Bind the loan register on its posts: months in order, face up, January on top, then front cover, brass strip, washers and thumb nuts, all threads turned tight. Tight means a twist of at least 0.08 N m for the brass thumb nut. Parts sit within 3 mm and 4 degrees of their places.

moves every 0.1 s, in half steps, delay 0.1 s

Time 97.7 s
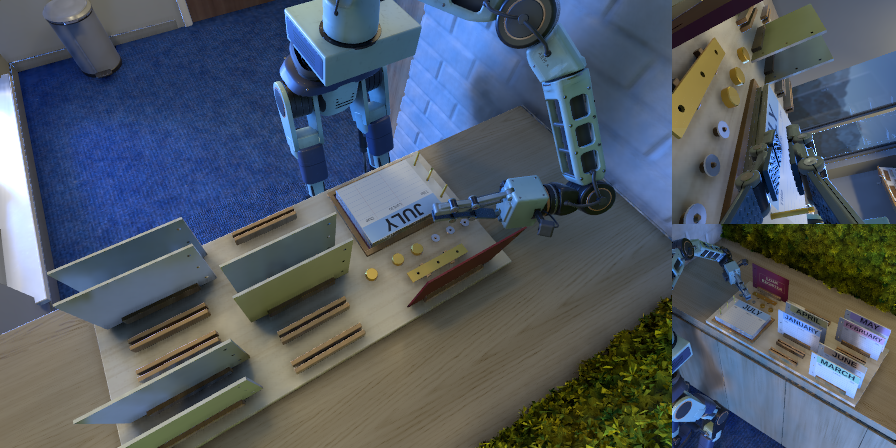C560 R562648344402517494483402511010e588587404

R483398507482502488516
R465402500477504486500
R442414492474504485500
R420438482471506484500
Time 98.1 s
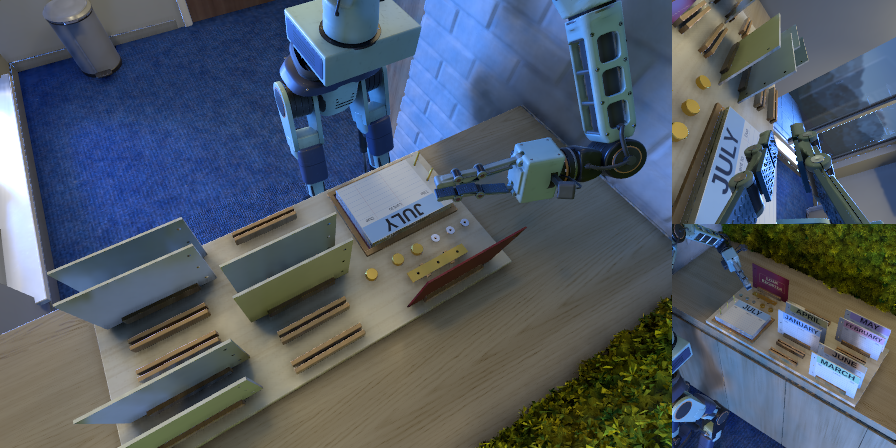C560 R556628344404525492474407526025e586562409

R405460476469506483500
R400474469470504485500
R395474469469504483500
R395476469469504483500
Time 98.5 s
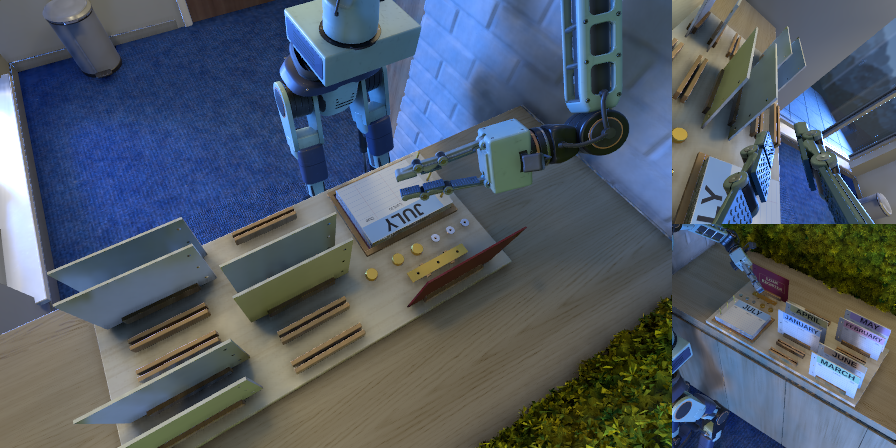C560 R535619338407535488464420547026e578544412

R395476469468504481500
R398476470471504482500
R396476471471504482500
R397476468469504483500
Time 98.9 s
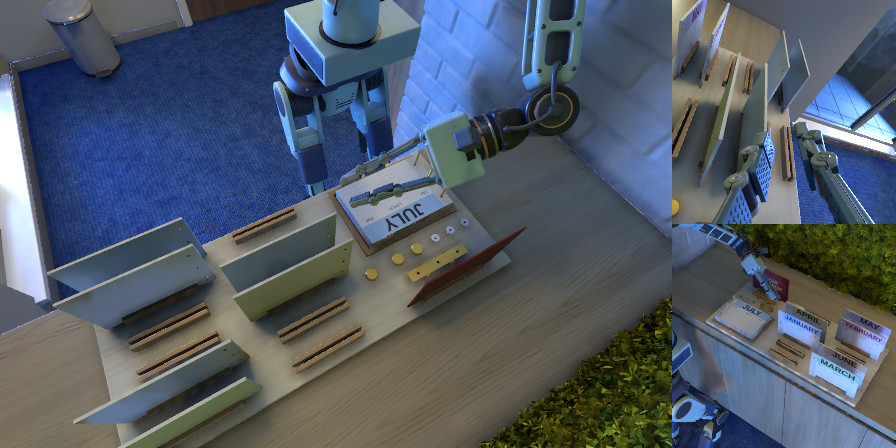C560 R512614331412544482456438565026e568531413

R397476468468504481500
R400476469469504483500
R398478470469504483500
R394486467471502484500
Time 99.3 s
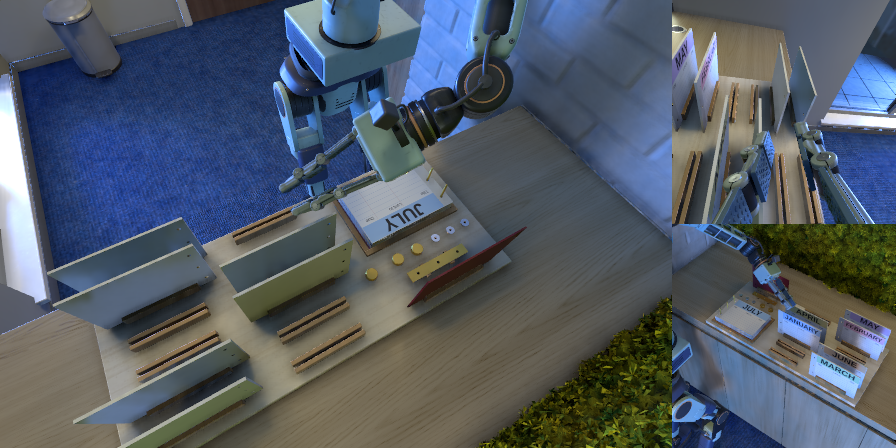C560 R490608324418551474452462579026e558524413

R394496467472502486500
R399512467475502487500
R397526468480502489500
R397538468483502490500e473530442
